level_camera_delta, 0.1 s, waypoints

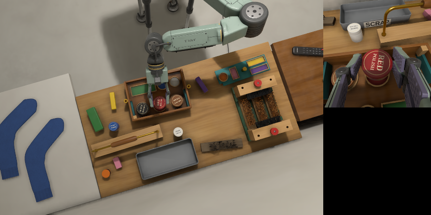R -9 1018 139, 7 62 -78, -100 1 -9, 53. Base. Camera 1923, 0 99 11, 100 0 0

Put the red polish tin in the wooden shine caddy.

R500506500500500500492 B500500500
